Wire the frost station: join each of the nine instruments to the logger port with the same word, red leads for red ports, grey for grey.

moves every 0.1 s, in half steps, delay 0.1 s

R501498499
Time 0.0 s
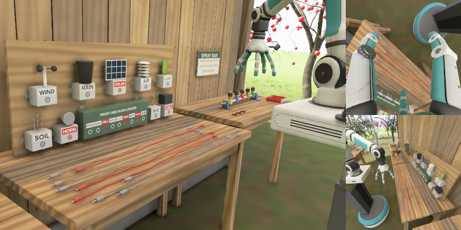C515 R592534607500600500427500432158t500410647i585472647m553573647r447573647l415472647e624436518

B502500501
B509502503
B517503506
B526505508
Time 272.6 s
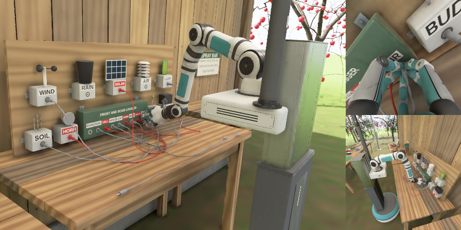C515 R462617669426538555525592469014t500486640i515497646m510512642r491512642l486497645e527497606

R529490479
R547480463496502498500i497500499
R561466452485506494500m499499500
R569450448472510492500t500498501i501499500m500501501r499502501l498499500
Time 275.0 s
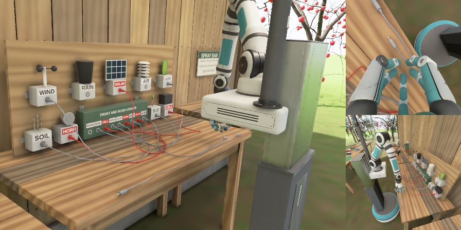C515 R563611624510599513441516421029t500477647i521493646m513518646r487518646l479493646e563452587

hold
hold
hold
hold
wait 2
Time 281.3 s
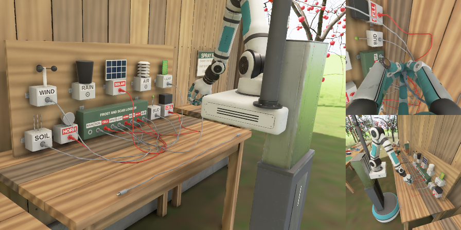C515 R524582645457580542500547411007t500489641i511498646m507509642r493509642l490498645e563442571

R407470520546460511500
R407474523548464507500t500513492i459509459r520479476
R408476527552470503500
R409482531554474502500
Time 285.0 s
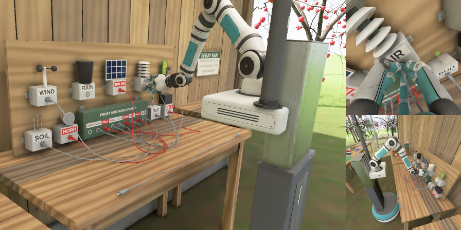C515 R465570671426531560524595481007t500489642i510498645m507509642r494510642l490498645e538463591

R480498517
R477498519
R474498522
R497500503
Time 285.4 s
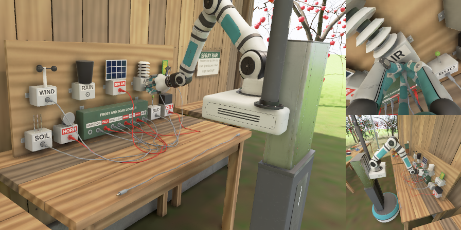C515 R465570672426531560524595480006t500490640i511499645m507510642r494510642l490499644e538464591

hold
hold
R495500504
hold
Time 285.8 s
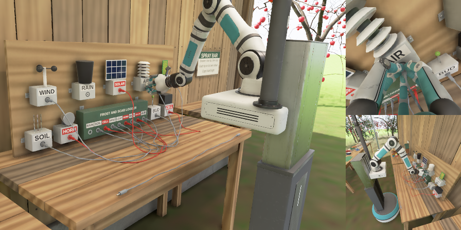C515 R465570671426531560524595481006t500490640i511499645m507510642r494510642l490499644e538463591

hold
R495498504t500508494i478505485m490486489r510486489l520505486
R497498503t500501500i499500500m500499500r500499500l501500500
Rt500499500i501500500m500501500r500501500l499500500
R498498501
Rt500499499i500500499m500500499r500500499l500500499
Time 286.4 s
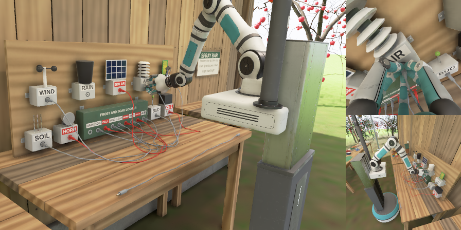C515 R465570671426530560524595481010t500489641i513499646m508512643r493512643l488498645e538463590

R506498498t500499500i500500499
R523496484t500498500i501500499m501501499r499501499l499499499
R543492467t500498500i501500499
R563482451492504496500l499500499
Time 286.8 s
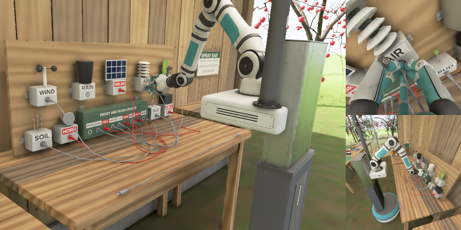C515 R467570669426531560524595481013t500487641i514498645m509513642r492512642l487497644e539462590

R576480442482510494500t500497502i502498501m501501502r498501502l497499501
R592484439474514493500t500495504i506496501m503503503r497503503l493497502
R604494440465518492500t500494504i507495501m503504503r496505503l493496502
R611508449458526493500t500495504r497504503l494497502
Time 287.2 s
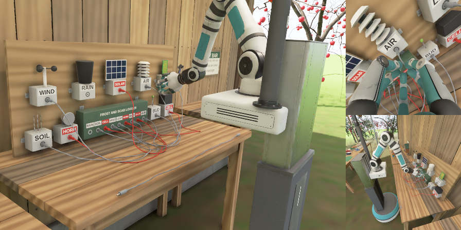C515 R485567657433543560525590465020t500483644i517496646m511515644r490515644l483496645e548451581

R615524460455532493500t500496502m502503502
R614534465455534493500m501502501
R615538467457538492500r499501500
R616542471458542490500
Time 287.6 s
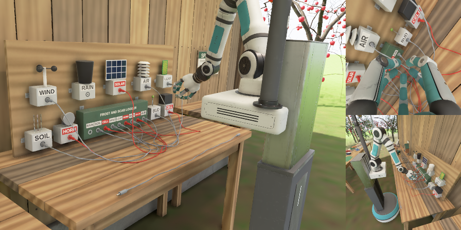C515 R510574648449564557516572433028t500478646i522493646m513518646r487518647l479494647e558443571

R615544472461544491500
R615544475463546489500
R615546475461546488500
R613548479463550487500
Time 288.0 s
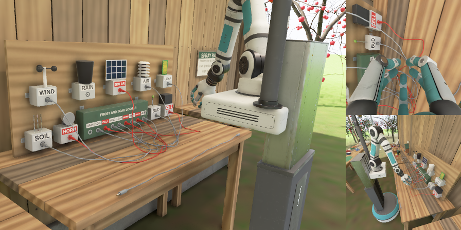C515 R535584641471583548495549413029t500478646i522493646m513518647r486519646l479493647e564441568

R612550485466552484500
R609554490469552484500
R607556497470550483500
R602560507473546483500
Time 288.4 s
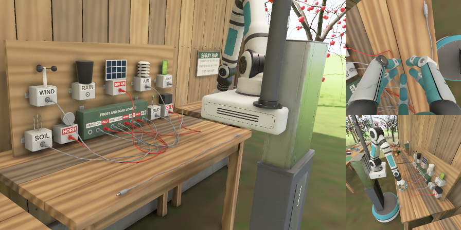C515 R560596637495594532465529411029t500478646i522493646m513518647r486519646l479493647e568443574

R594560516479542487500
R578556521485532489500
R562550524491522492500
R542540525495514497500
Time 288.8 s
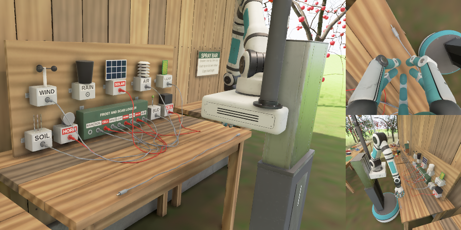C515 R578609639510598517444520420029t500478646i522493646m513518647r486519646l479493647e572452589

R525528521497508500500
R513514513
R507506505
hold
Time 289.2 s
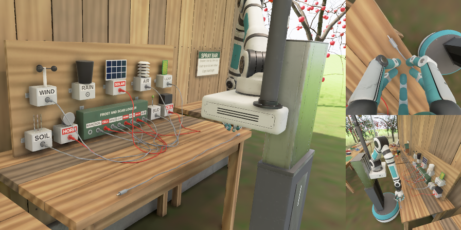C515 R583615643511598515440518422029t500478646i522493646m513518647r486519646l479493647e575458596

hold
hold
hold
hold
R514510514
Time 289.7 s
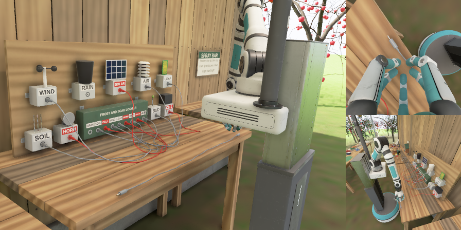C515 R584615643511598515440519422029t500478646i522493646m513518647r486519646l479493647e575459596

R528520531502502499500
R536526540
R533524537
R527524527
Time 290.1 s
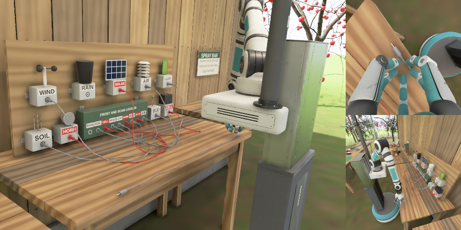C515 R588619649512598515439519423029t500478646i522493646m513518647r486519646l479493647e578463601

R516524516
R506520508
R501514502
R500510500
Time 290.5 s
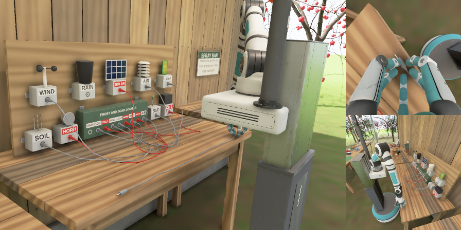C515 R592624653512598515439519423029t500478646i522493646m513518647r486519646l479493647e581469605

R502508499t500499501
R503508500
R504506502t500497502
R505508503500500500500
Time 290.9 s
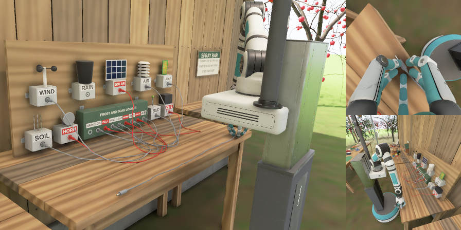C515 R593625654512598516439520423028t500480645i522493646m513518647r486519646l479493647e581470606

R507508502502500499500t500497502i499500500m499499500r501499500l502500500
R507508502503500497500t500498501i496501500m497496500r503496500l505501500
R507506505506500495500
R507506505506500492500i496501501m498497501r502497501l505502500
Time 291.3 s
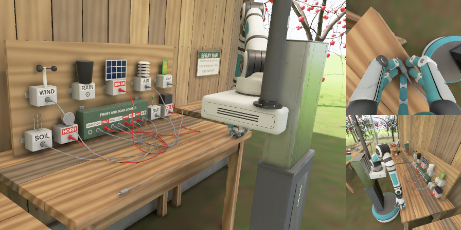C515 R594626655513598518440522423026t500478646i521493646m512517646r488517646l480494647e581471606

R507506505508500494500i496501500m501501501r499502501l505502500
R506506508509500492500i495501500l505502500
R506504508511500491500i494502500l506502500
R504502507509500492500i495502500l506502500
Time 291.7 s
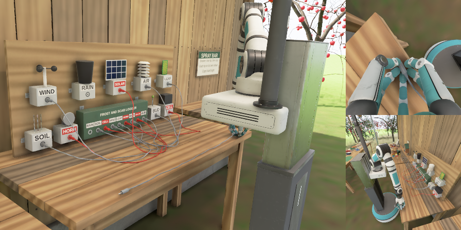C515 R595626656518596523441529425022t500476647i516495647m509513645r489514645l486496647e580471607

R504500507509500495500i495502500l501500499
R504498505t500506497i491503495m497496498r502496498l510503494
R501494502503500497500t500518491i476507482m487483487r512483488l525508481
R501488502t500527483i465511467m480472473r519473474l537511467
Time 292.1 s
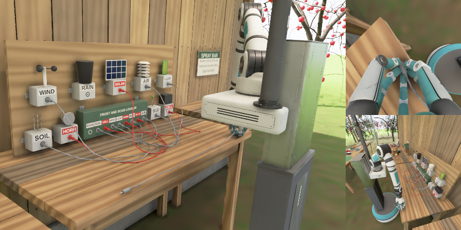C515 R596626657521594528442535426022t500478646i512496648m510514645r490515645l488496647e580471607

R500484500t500523484i462512463m479472470r521472471l539512462
R500484497t500517487m480474472r520475473l540512461
R500480497t500516488m481475474r519476475
R497474497m481476474l539511463
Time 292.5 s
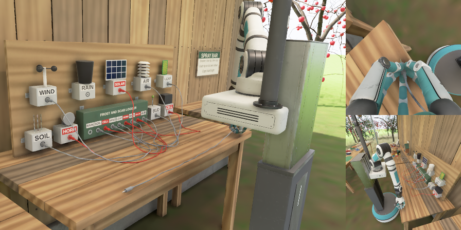C515 R596624658522593529443536427007t500488641i511497646m507509642r492509642l489497646e579469605

R496466495t500516489i464511465
R499468496m480476474
R500482497
Ri463511463r520477475
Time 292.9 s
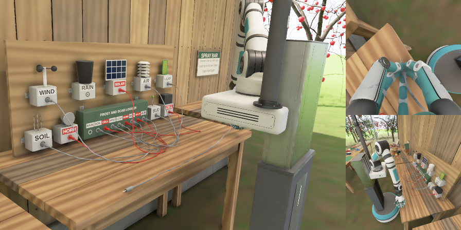C515 R596617657522593529443536427008t500488641i511497646m507509642r492509642l489497646e579465602

hold
hold
R475478505503496500500i464511464l539511462
R449456511507488499500
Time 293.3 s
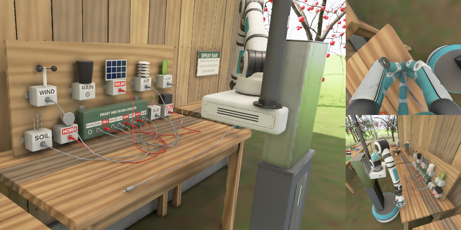C515 R595617657522593529443536426008t500488641i511497645m507509642r492510642l489497646e579464601

R424444506507480496500
R408442493508476494500
R396448477506470492500
R391458463505466491500
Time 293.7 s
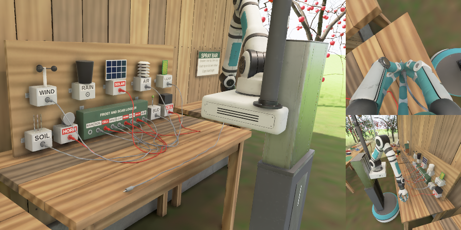C515 R577605658520591537456543421008t500488641i511497645m507509642r492509642l489497646e570457594

R391468450505464491500t500515490m480477475
R392476442504464489500
R397484435504462489500
R399488431502460490500
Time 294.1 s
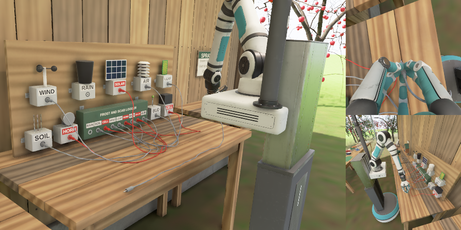C515 R553598647517587545483548414008t500488641i511497645m507509642r492509642l489497646e558450583

R400492427504458492500i463511464m479477475r521478476l540511461
R402494425506458492500
R402496428506458492500
R400498430506456495500
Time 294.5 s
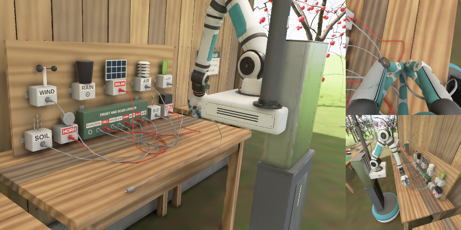C515 R530597632508584553514552416008t500488641i511497645m507509642r492510642l489497646e547448574

R400500430507456496500
R402502428509458498500
R400504430508458501500
R400504432508458504500t500518486i463511465m481475473r519475474l539512463
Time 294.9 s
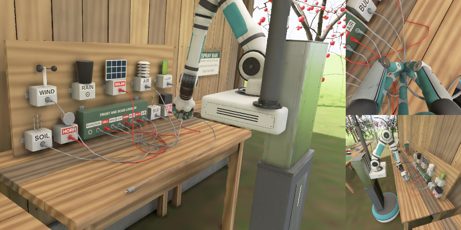C515 R507597616493581558542556428008t500488641i511497645m507509642r492510642l489497646e536448565

R401504434509460505500
R401506434511462507500
R398506434510464510500
R397508435507466512500
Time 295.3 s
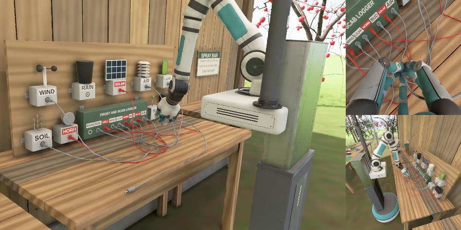C515 R484598602473576560559562448007t500488641i511497645m507509642r492509642l489498646e525452556

R399510438507468512500
R396512443507472515500
R393516449506474516500
R390520458504478517500
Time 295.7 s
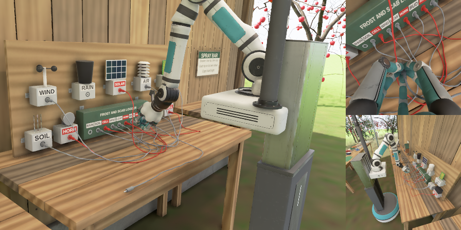C515 R460601588453568556562570466007t500488641i511497645m507509642r492509642l489498646e514458549

R388524471505482519500
R387530482505484522500
R388536497504490520500
R395538514503496519500
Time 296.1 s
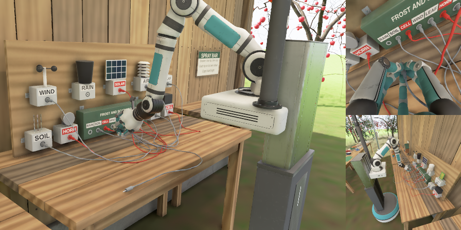C515 R435607582437559551556580477007t500489641i511497645m507509642r492509642l489498646e503470546

R412536526501498517500
R432532533501502514500
R452524532500504510500
R468516527501504507500
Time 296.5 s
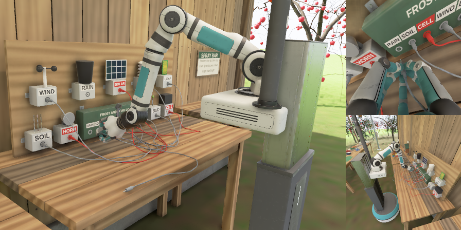C515 R416615586431551552547586479007t500489641i511497645m507509642r492509642l489498646e494486548

R484508518
R495502509
hold
R503498503
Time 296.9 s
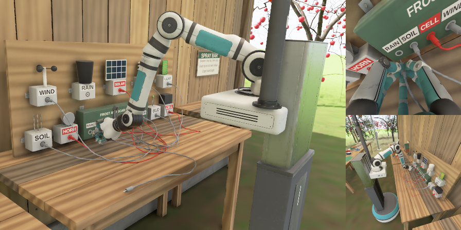C515 R412617589431549553545587478007t500489641i511497645m507509642r492509642l489498646e492491550

hold
hold
hold
hold
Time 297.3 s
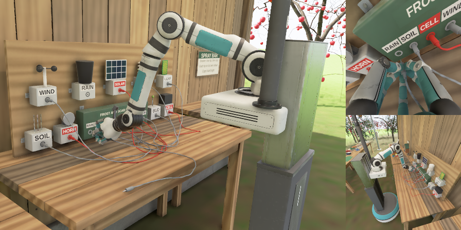C515 R412617589431549553545587478007t500489641i511497645m507509642r492509642l489498646e492491550

hold
R504496502
hold
R504496502
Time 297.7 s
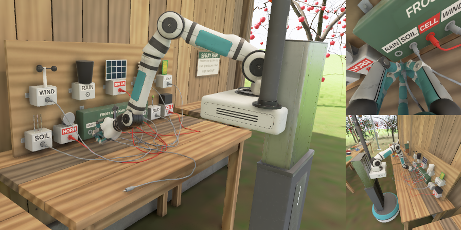C515 R413617590431549553545587478007t500489641i511497645m507509642r492509642l489498646e492491550

hold
hold
hold
R498498501501500502500
R494498505
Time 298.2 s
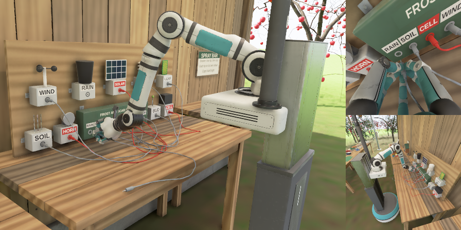C515 R413617590431549553545587478007t500489641i511497645m507509642r492509642l489498646e492491550

R492498506501500502500
R494498508503500503500
R495498507
R492498506
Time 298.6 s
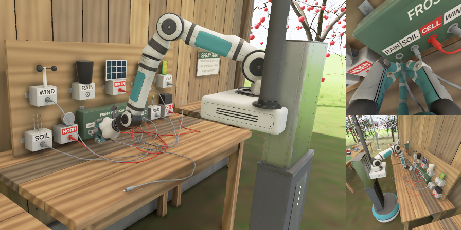C515 R411617591430547554543588480007t500489641i511497645m507509642r492509642l489498646e492492550

R492498506
R494498508
R495498507
R494498505
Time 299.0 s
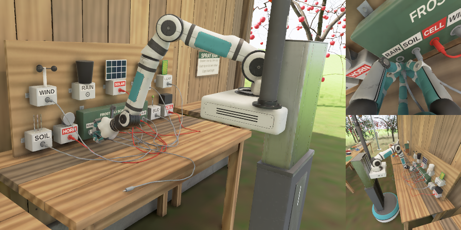C515 R408617593430547554543588480007t500489641i511497645m507509642r492509642l489498646e491493551

R492496506
R494496508
R492496509
R490496510
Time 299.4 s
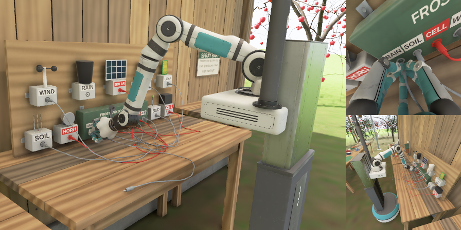C515 R407617594430547553543588480007t500489641i511497645m507509642r492510642l489498646e491494552

R490496510
R487496513
R486496514
R483496514t500517488l539510463
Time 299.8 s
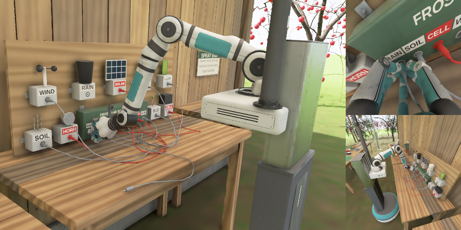C515 R406617595430547553544588480007t500489640i511498645m507509642r492510642l489498646e491495552

R484496516
R483496517
R478496518
R475498520
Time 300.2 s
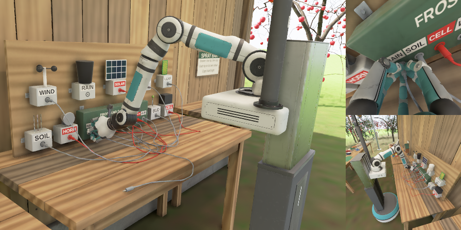C515 R405617595430548553544587480007t500490640i511499645m507509642r492510642l489499646e491495553

R500500503500500500500
hold
hold
hold
